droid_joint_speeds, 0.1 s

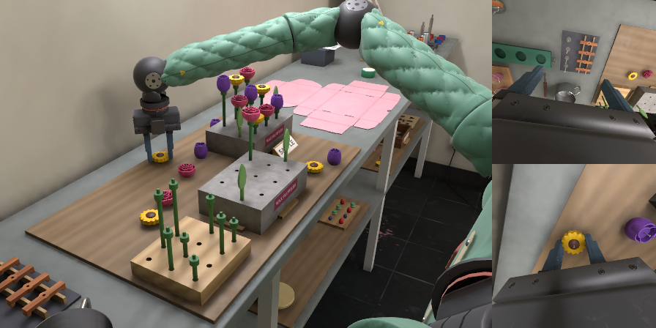R joints 113 28 -117 84 -68 77 -90, 887 -112 30, 0 0 -100, -65 -76 1, 41. L joints 130 55 -111 92 112 -102 35, 766 418 280, 0 0 -100, 0 -100 0, 110. Torso joints 469. Camera 102 621 565, 51 -72 -47, -82 -58 0

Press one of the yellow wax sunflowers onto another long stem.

[0.12, -0.01, -0.01, 0.04, 0.09, 0.05, 0.02, 0.68, 0.00, 0.00, 0.00, 0.00, 0.00, 0.00, 0.00, 0.00, -0.001]
